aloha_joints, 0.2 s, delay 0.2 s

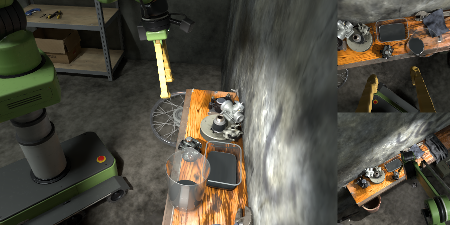R joints 63 18 131 2 81 -20, 336 -568 303, 8 -13 -99, -69 -73 4, 70. Torso joints 180. Camera -10 -1048 691, 46 62 -63, 81 -59 0
[1.107, 0.307, 2.291, 0.027, 1.410, -0.353, 0.73, 0.180]

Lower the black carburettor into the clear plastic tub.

[1.054, 0.357, 2.340, -0.012, 1.351, -0.010, 0.73, 0.180]
